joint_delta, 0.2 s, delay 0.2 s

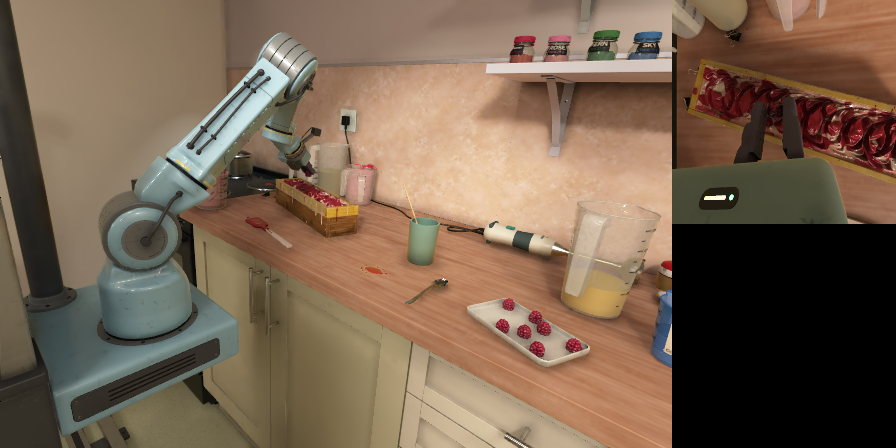R joints 12 43 56 102 -114 50 -100, 657 235 1055, 73 11 -67, 14 -99 0, 19. Torso joints 532. Base. Camera -146 -660 1269, 69 66 -31, 70 -71 5

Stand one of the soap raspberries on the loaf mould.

R407583499359545468353495 B500500500
